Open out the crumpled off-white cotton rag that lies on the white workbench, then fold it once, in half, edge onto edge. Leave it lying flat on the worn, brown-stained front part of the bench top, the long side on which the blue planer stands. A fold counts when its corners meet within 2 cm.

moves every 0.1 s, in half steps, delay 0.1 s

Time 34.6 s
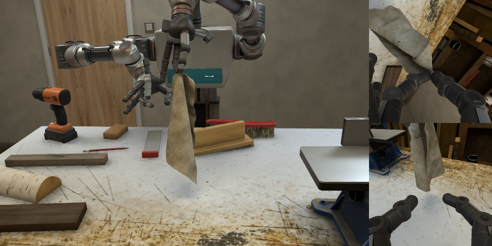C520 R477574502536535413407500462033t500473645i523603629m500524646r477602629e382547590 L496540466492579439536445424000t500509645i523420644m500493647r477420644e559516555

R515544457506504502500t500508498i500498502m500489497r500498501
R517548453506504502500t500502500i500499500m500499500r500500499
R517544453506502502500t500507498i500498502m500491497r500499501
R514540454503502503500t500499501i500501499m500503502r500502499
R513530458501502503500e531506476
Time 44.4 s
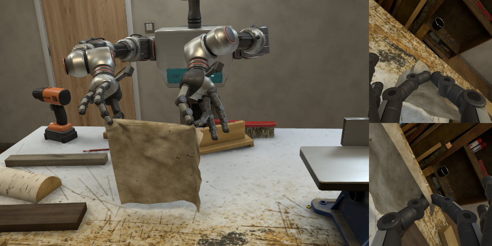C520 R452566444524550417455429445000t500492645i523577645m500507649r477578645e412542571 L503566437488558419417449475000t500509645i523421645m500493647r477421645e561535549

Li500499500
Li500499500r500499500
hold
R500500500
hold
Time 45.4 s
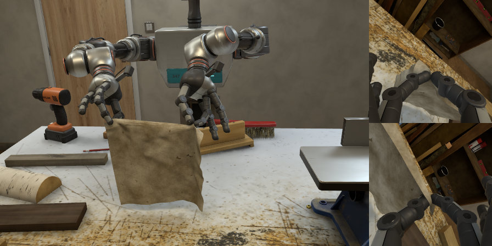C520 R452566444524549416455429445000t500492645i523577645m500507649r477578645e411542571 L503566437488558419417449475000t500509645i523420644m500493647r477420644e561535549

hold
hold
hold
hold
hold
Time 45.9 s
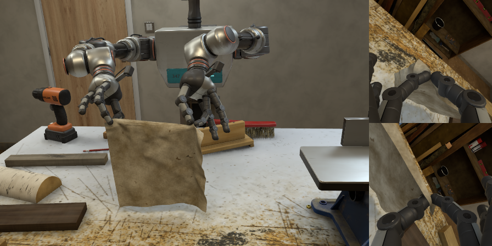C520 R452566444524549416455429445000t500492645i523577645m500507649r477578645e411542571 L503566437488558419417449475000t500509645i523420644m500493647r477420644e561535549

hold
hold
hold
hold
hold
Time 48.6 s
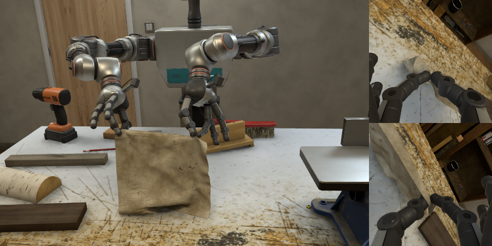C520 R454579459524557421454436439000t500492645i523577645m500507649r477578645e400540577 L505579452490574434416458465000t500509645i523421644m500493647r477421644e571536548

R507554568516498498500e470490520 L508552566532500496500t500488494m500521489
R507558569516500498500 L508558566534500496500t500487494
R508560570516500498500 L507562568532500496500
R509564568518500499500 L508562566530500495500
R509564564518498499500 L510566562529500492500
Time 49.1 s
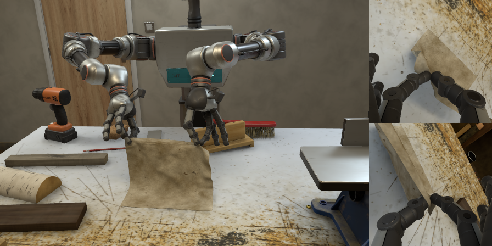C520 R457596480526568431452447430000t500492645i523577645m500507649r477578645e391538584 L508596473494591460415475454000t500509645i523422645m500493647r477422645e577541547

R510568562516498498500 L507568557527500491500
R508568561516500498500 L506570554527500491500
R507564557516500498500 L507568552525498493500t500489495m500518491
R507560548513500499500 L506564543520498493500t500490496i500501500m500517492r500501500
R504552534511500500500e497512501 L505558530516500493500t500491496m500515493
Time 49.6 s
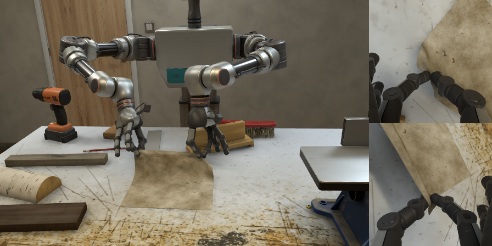C520 R459613496527576441452457423000t500492645i523577645m500507649r477578645e388542586 L510613487501598481414491450000t500509645i523422645m500493647r477422645e577548547

R503542520e504512495 L501552518510500496500t500492497m500513494
R501534509504500500500e504514495 L501544509507500499500t500494497i500499500m500511495r500499500
R500524504e504512495 L500532504504500500500i500498499r500498499
R499512502e500504500 L499522502i500498499r500498499
R500504500 L500512500i500498499r500498499
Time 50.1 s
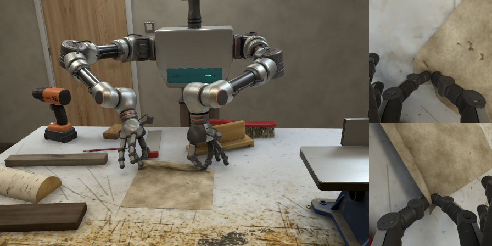C520 R460624501527579445452462421000t500492645i523577645m500507649r477578645e388545585 L511626492504599490414499449000t500510645i523422645m500493647r477422645e574555547

R500502500
Lt500492497m500513494
L500506500t500490496i500501500m500515493r500501500
Lt500489496m500516492
Lt500488495i500501501m500518491r500501501
L500500500t500487494m500520489
Li500501501r500501501
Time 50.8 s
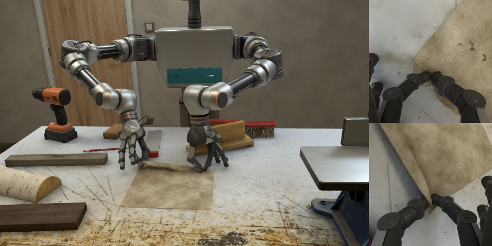C520 R460625501527579445452462421000t500492645i523577645m500507649r477578645e388546585 L511627492504599490414498449000t500509645i523421645m500493647r477421645e574556547

hold
hold
L500500500
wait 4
L500502500t500491496i500497498m500515492r500497498
L501506498t500504499i500487493m500499497r500487493
L503506499t500517500i500483490m500483499r500483490
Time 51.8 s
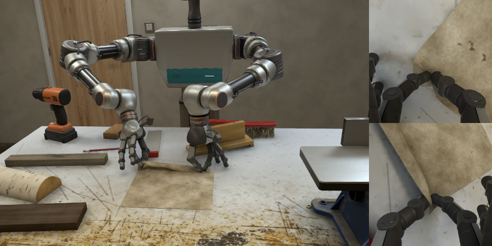C520 R460625501527579445452462421000t500492645i523577645m500507649r477578645e388546585 L511627492504599490414498449000t500510645i523419643m500493647r477419643e574556547

Lt500521500i500483489m500478500r500483489
Lt500523500i500487491m500479501r500487491
Lt500519500i500490492m500486501r500490492
Lt500515500m500489501
Lt500510500m500489502
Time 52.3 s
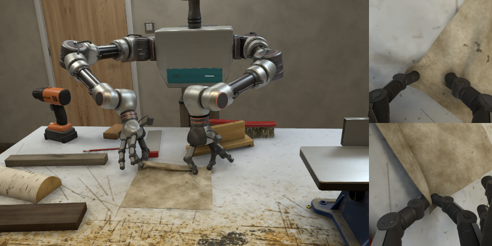C520 R460625501528579445452462421000t500492645i523577645m500507649r477578645e388546585 L511627492504599490414498449038t500532644i523399631m500476645r477399631e574556547

Lt500500501m500490502
Lt500495500i500501501m500503500r500501501
L502504501t500488499i500506505m500512498r500506505
L506504502t500485497m500519495
L508504501i500506505r500506505
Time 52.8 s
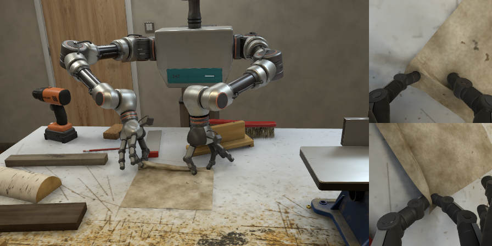C520 R460625501527579445452462421000t500492645i523577645m500507649r477578645e388546585 L511628493504599490414498449033t500532644i523400632m500481644r477400632e574556547

L508504501t500492499i500506505m500507499r500506505
L507502503i500506505m500500502r500506505
L509502504t500499501i500507505m500497503r500507505
L510502502i500504502m500496502r500504502
L508502501t500500501i500499499m500497502r500499499
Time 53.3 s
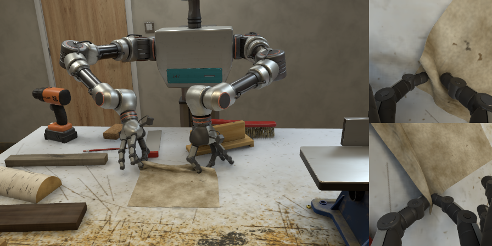C520 R460625501528579445452462421000t500492645i523577645m500507649r477578645e388546585 L513628493504599490414498449018t500524643i523410639m500489644r477410639e578556547

L507502503i500499499m500497502r500499499
L509502504t500500501i500498499m500497502r500498499
L510504502i500497498r500497498
L510504502i500496497r500496497
L510504502i500496497r500496497
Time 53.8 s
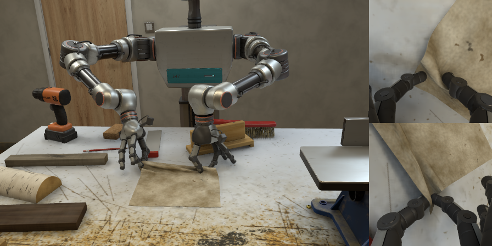C520 R460625501528579445452462421000t500492645i523577645m500507649r477578645e388546585 L515627494503599490414498449022t500526645i523406637m500487645r477406637e580556547

L510504502i500496497r500496497
L510504502i500496497m500497501r500496497
L510506502
L509506499i500498498r500498498
hold
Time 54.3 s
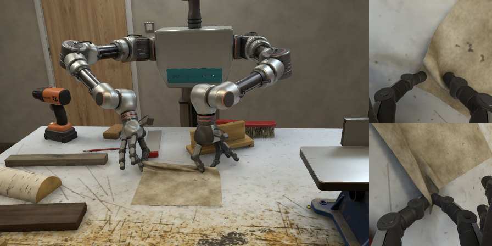C520 R460625501528579445452462421000t500492645i523577645m500507649r477578645e388546585 L516627495503599490414498449023t500527645i523402633m500487645r477402633e582555547

Li500499499r500499499
hold
R501500498 Li500499499r500499499
hold
hold
hold
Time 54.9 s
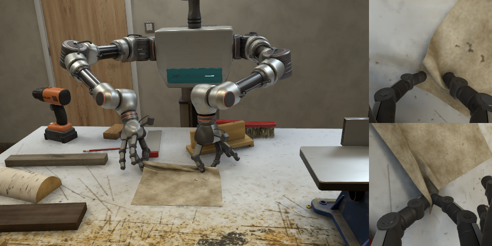C520 R460625501528579445452462421000t500492645i523577645m500507649r477578645e388546585 L516627495503599490414498449023t500527645i523400631m500487645r477400631e582555547

hold
R496500500t500512494i500502499m500478488r500502499 L504502500t500498500i500499500m500496501r500499500
Rt500498498i500511494m500495495r500511494 L504498500t500501500i500498499m500490502r500498499
R496500500t500481500i500517490m500517498r500520488 L503488499t500506500i500498498m500484501r500498498
R496498500t500474500i500518489m500526498 L500478500t500508500m500483501
Rt500474500i500516489m500527499r500513491 L500470500i500499499m500488500r500499499
R496496500t500484500i500510492m500516500r500509493 L501466498500506500500i500496496r500496496
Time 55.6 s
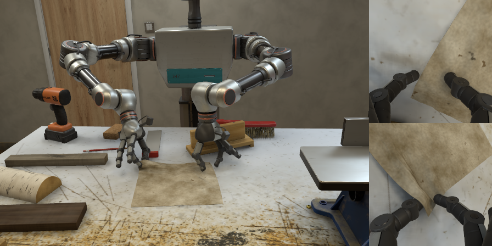C520 R459625501527579445452462421029t500476645i523595636m500523647r477596635e388546585 L517624495504599490414499449043t500532645i523401632m500471647r477401632e583553547

R492492499i500506495 L502466490498518499500i500496496r500496496
R489488500t500495500 L504466484494532498500i500496496r500496496
R486482498t500499500i500503497 L508466480493546497500
R483478500i500501498 L510464474493556497500
R483476500i500501499 L513464473493560497500
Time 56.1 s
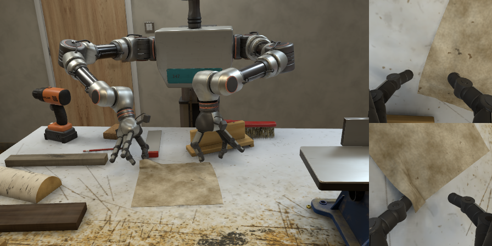C520 R457622501528579445452462421051t500464645i523602630m500533647r477603629e386545587 L518615492502599486404498471050t500534645i523400632m500467647r477400632e585549547

R484476496503500499500i500503497 L513466473492562499500
R484474487507500499500 L512470470491562501500
R483474478510500497500i500503497 L513476468490560503500
R483472467515500495500 L513480468489560506500
R481470460519502495500 L513484467488562508500
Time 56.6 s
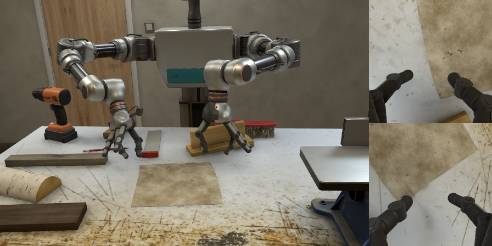C520 R451614498529582450451468419051t500465645i523601631m500533647r477603629e384544588 L522606483490597479406498535050t500534645i523400632m500467647r477400632e592547548

R483468457522502494500i500503497 L513486467490562509500
R484466455522502494500 L513488467490560509500
R484468455522502494500 L513488467490560509500
R484468455521502496500 L513486467490560509500
R485470457519502495500 L513488468490558509500
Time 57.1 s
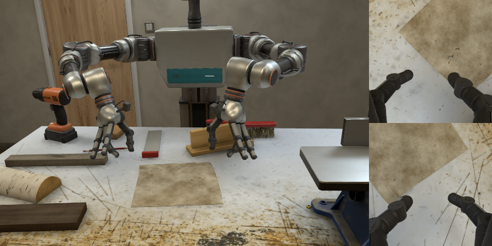C520 R447606487533588466449487415051t500465645i523600631m500533647r477603629e392546581 L525602474472594481437497577050t500535645i523400632m500467647r477400632e595551549

R486474464517502496500 L509490471490550509500
R491484475512500498500 L506494481493534506500
R494492487504500500500 L501494492497518503500
R497496497 L501498498
R498498499500502500500 L500498500
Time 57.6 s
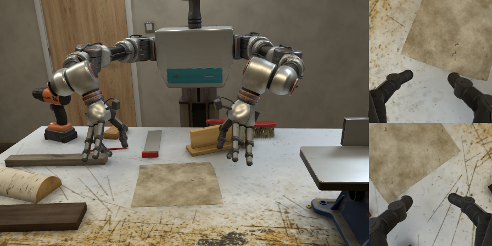C520 R445600479536591478448500414051t500465645i523600631m500533647r477603629e406548573 L527600468459591488471499596050t500535645i523400632m500467647r477400632e590554548

hold
hold
hold
hold
R504504500500498500500 L497504503
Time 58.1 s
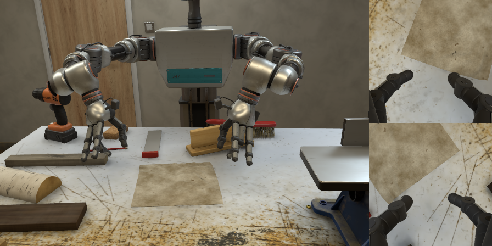C520 R444600479536591478447500415051t500465645i523600631m500533647r477603629e406548573 L527599468459591488471500596050t500535645i523400632m500467647r477400632e590554548

R513510499501496503500 L491510507501498498500
R533526498503492503500 L478526517502496494500
R551540497504488506500 L466542525503494493500
R562548495504484506500 L458550530505492493500
R564552496504484506500 L455552532505490493500
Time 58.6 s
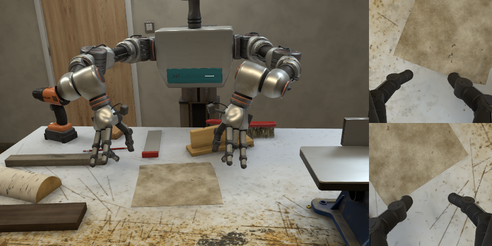C520 R451605479535592482453501412051t500465645i523600631m500533647r477603629e412550570 L522605472463592488468500595050t500535645i523400632m500467647r477400632e589556548

R553554497504488506500 L461554527502492494500
R538554498502492505500 L473552519501496496500
R520552499501496503500 L487552512
R506550500 L494550504500498500500
R500542500 L499542502
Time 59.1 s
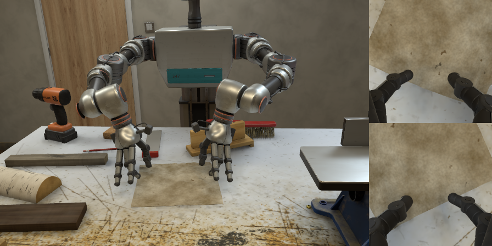C520 R463620478532594489462502407051t500465645i523600631m500533647r477603629e427559566 L513620478468594489463499593050t500535645i523400632m500467647r477400632e586562548

R501530498 L500530500500500500500
R500520500 L500520500
R500514500 L500514500
R500512500 L501508498
L501510498
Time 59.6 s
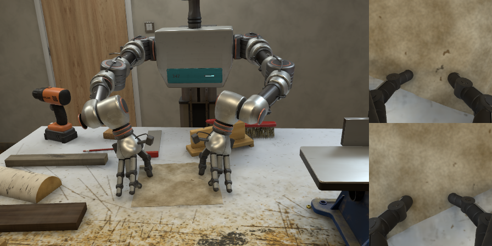C520 R464627478532594488462501407050t500465645i523600631m500533646r477603629e429563566 L513627478468594488463499593050t500535645i523400632m500467647r477400632e585566548

hold
hold
Rt500505500i500502498m500496501 Lt500495500i500497497m500505500r500497497
hold
hold
Rt500505500m500495500 Lt500495500m500505500
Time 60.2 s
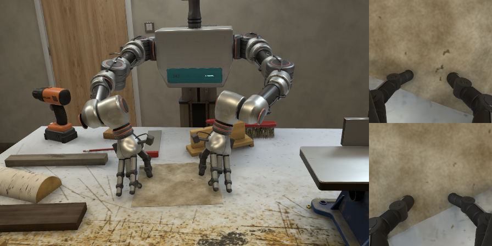C520 R464627478532594488462501408047t500468645i523599632m500533646r477603629e429563566 L513627478468594488463499593046t500532645i523401632m500469646r477401632e585566548

Rt500505500 Lt500495500m500505500
Rt500505500 Lt500495500
R498512499t500505500 Lt500494500m500505500
Rt500506500m500496501 Lm500505500
Lt500494500m500505500
Rt500506499m500495500 Lt500494500m500505500
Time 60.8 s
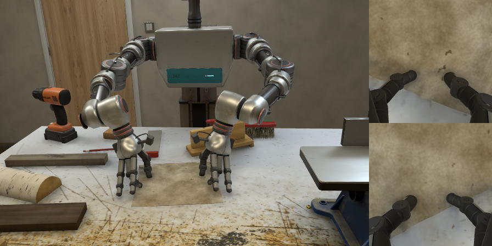C520 R464627478533594488462501407041t500472645i523599632m500531646r477603629e430563566 L513627479468594488463499593038t500528645i523401632m500473646r477401632e585566548

Rt500506500m500495500 Lm500505500
Rt500506500 Lt500494499m500505500
Rm500495500 Lt500494499m500505500
Rt500506500m500495500 Lt500494499m500505500
Rm500495500 Lt500495500m500504500
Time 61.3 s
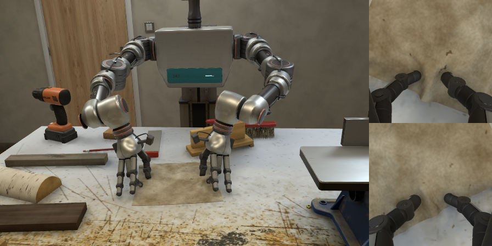C520 R464627479533594488462502407031t500477645i523599632m500526646r477603629e430563566 L513627479467594489462498593026t500523645i523401632m500480646r477401632e585566548

Rt500506499m500495500 Lt500495500m500504500
Rt500506499m500496500 Lt500495500m500504500
Rt500506499m500496500 Lt500495500m500504500
Rt500505500m500496500 Lt500495500m500504500
Rt500505500m500496500 Lt500495500m500505500
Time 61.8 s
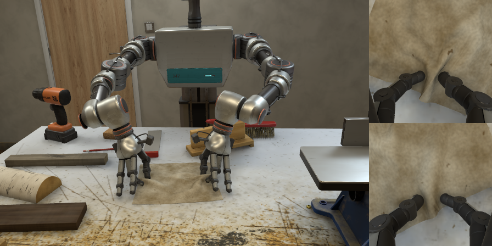C520 R464627479533594489462502408022t500482645i523599632m500521646r477603629e430564566 L513627479467594489463498593017t500520645i523401632m500485646r477401632e585566548

Rt500505500m500496500 Lt500494500m500505500
Rt500505500m500496500 Lt500494500m500505500
Rt500505500m500496501 Lt500494499m500505500
Rt500505500m500496501 Lt500494499m500505500
Rt500506500m500495500 Lt500494500m500505500
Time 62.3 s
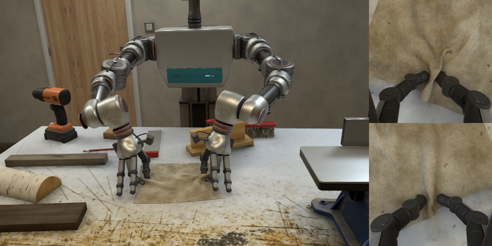C520 R464627479533594489462502407013t500485645i523599632m500516646r477603629e430564566 L513627479467594489463498593006t500515645i523401632m500491647r477401632e585566548

Rt500506500m500494500 Lm500505500
Rt500506500m500494500 Lt500495500m500505500
Rt500506500m500495500 Lt500494499m500506499
Rt500506500m500494500 Lt500493499
Rt500506499m500494499 Lt500493497i500497498m500510496r500497498
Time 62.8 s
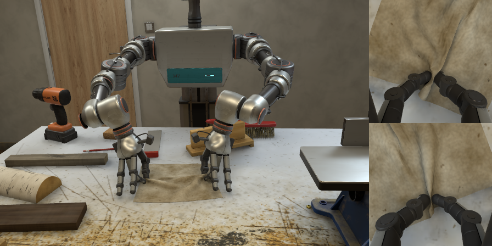C520 R464627479533594489462502407000t500491646i523599632m500509647r477603629e430564566 L513627479467594489463498593000t500512646i523401632m500495648r477401632e585566548

Rt500507499m500493499 Lt500488494i500501500m500517491r500501500
Rt500504498m500495498 Lt500483492i500504503m500524487r500504503
Rt500509496i500502498m500488495r500498501 Li500506505r500506505
Rt500514493i500499501m500481490r500495504 Li500506505r500506505
Rt500517492i500495504m500477488r500494505 Li500507505r500507505
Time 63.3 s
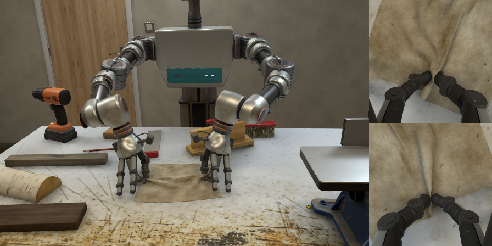C520 R464627479533594489462502407000t500491646i523599632m500508648r477601630e430563566 L513627479467594489463498593000t500512646i523404635m500495648r477404635e585566548

Ri500494505r500494505 Li500506505r500506504
Ri500493505r500494505 Li500506504r500506504
Ri500494504r500494505 Li500506504r500506504
Rr500493505 Lr500506503
Ri500495503r500493504 Lr500503502
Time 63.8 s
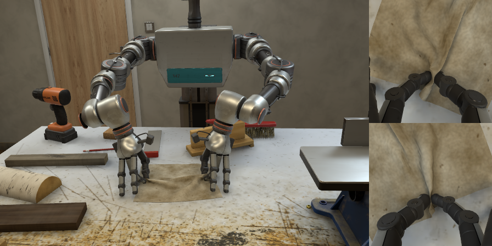C520 R464627479533594489462502407000t500491646i523590639m500508648r477592638e430563566 L513627479467594489463498593000t500512646i523414642m500495648r477414642e585566548

Ri500494503r500496502 Li500501500r500502501
R498510495t500515493i500497502m500480490r500501500 Lr500504502
R499500497502500501500t500505496i500506496m500491494r500508495 Lr500502501
R500496500504500500500t500494498i500513491m500505498r500512491 Li500503501r500503501
R501496503t500490499i500512491m500510499r500512490 Li500504502r500503502
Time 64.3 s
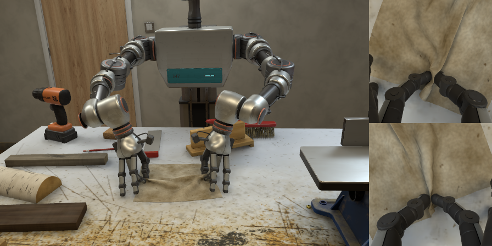C520 R464626479533594490462503407000t500491646i523589640m500508647r477593637e429563566 L513627479468594489463498593000t500512646i523415642m500495648r477415642e585566548

R503498503t500488500i500511491m500511500 Li500505502
R501500503t500492501i500507494m500508501r500507494 Li500505502r500504502
R501502503t500496500m500503500r500504496 Lr500502501
R503504503t500499500r500504496 Lr500501500
Rr500501498 Lr500503501
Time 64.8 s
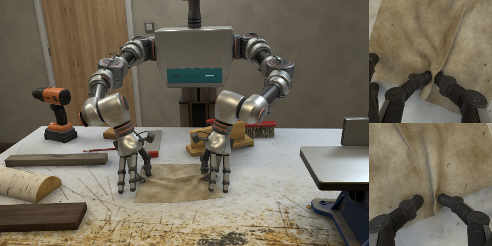C520 R464626481533594490462504408020t500480645i523602629m500518646r477601630e426562567 L513627478468594488463499593000t500512646i523422645m500495648r477416643e585566548

R501502498r500501499
Lr500505502
Lr500505503
Lr500506503
hold
Lr500504502
R500506496 Lr500504502
hold
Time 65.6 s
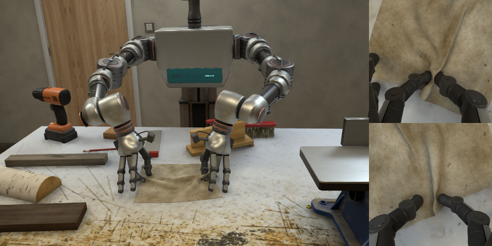C520 R464626481533594490462504408020t500480645i523602629m500518646r477602629e427562567 L513627478468594488463499593000t500512646i523422645m500495648r477418643e585566548

hold
hold
R500508496
R498514495
R498514495
R500512496m500500501
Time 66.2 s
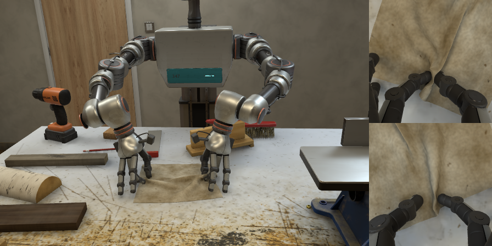C520 R464627480533594490462504408019t500480645i523602629m500517646r477602629e428563566 L513627478468594488463499593000t500512646i523422645m500495648r477418643e585566548

R499514497t500501500
Rt500503499m500498500
Rt500507498i500497503m500492498r500496504
Rt500510497i500494505m500488496r500494505
Rm500490497r500494505
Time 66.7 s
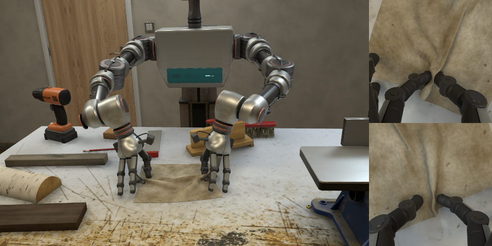C520 R464627480533594490462504408016t500481645i523602629m500515645r477602629e428563566 L513627478468594488463499593000t500512646i523422645m500495648r477418643e585566548

Rt500506499i500494505m500496499r500494505 Lm500523488
Rt500494502i500505496m500510503r500505496
R500510496t500498503m500505504
Rt500500502m500501503
R503510499m500499502
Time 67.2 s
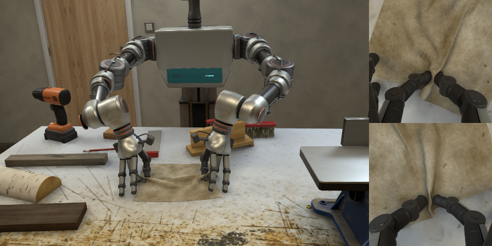C520 R464627480533594490462504408007t500486644i523601630m500511645r477601631e428563566 L513627478468594488463499593000t500512646i523422645m500495648r477418643e585566548

R504512501t500503501m500498501
R503512503t500503501m500497501
R503512503t500503501m500497501
R503512503t500503501m500496501
R505514504t500504500m500496500
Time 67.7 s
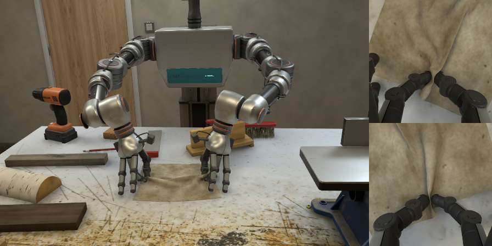C520 R464627481533594490462503408001t500490644i523602629m500508646r477602630e426563567 L513627478468594488463499593000t500512646i523422645m500495648r477418643e585566548

R505514504t500505500m500495500
R505514504t500503499m500495498
R503516503t500508496i500498502m500487494r500498501
Rt500512494i500494505m500479490r500495504
Rt500513493m500477489r500494505
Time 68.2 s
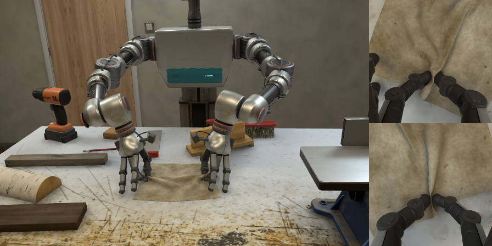C520 R465627482533594490462503408000t500492645i523602629m500510647r477602630e424562567 L513627478468594488463499593000t500512646i523422645m500495648r477418643e585566548

Ri500494505r500494505
Rt500513494i500494505r500494505
Ri500494505r500493505
Ri500493505r500493505
R500514500 L501510496
